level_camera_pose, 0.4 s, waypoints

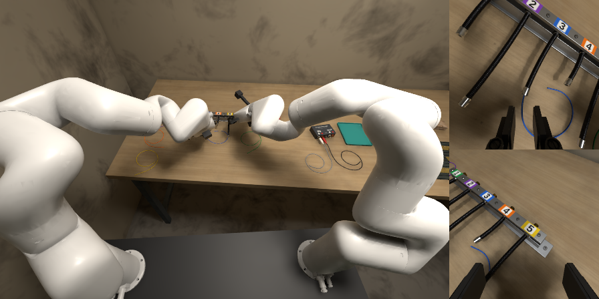R 65 599 677, -42 71 57, 81 0 59, 89. L -92 612 590, 0 88 48, 87 -23 43, 22. Camera 680, 0 78 62, 100 0 0
R516650419458571557581500559089 L477653397500588548587477543022

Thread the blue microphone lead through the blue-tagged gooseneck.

L479654395498584554574465557022
